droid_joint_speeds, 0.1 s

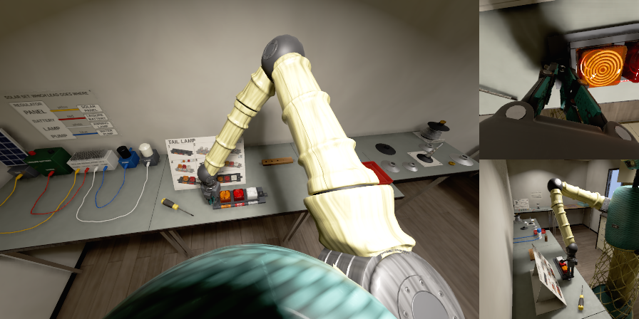R joints 113 14 31 118 -92 -33 -49, 578 -65 45, 1 0 -100, -62 -78 0, 16. Torso joints 807. Base. Head -22 46. Camera 125 -31 806, 64 -26 -72, -37 -93 0

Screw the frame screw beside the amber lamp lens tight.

[0.03, 0.02, -0.06, 0.04, -0.06, 0.08, -1.15, 0.85, 0.001, 0.000, 0.000, 0.00, 0.00, 0.00]
